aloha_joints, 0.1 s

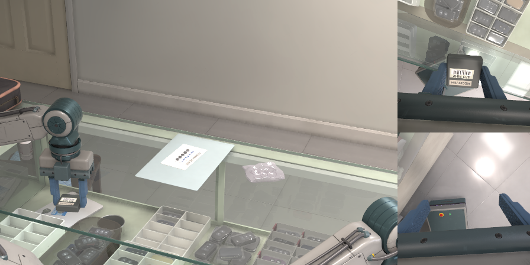R joints 48 0 68 0 -116 0, 724 -239 1031, 0 0 -100, 0 -100 0, 110. L joints -8 54 130 56 -106 93, 363 398 996, 0 0 -100, 87 -50 0, 51. Torso joints 863. Camera 120 -890 1814, 36 82 -45, 92 -39 1
[-0.140, 0.937, 2.268, 0.974, -1.843, 1.617, 0.47, 0.838, 0.000, 1.180, -0.001, -2.017, -0.001, 1.00, 0.863]

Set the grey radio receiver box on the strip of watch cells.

[-0.100, 0.956, 2.266, 0.995, -1.858, 1.615, 0.42, 0.838, 0.000, 1.178, -0.001, -2.016, -0.001, 1.00, 0.863]
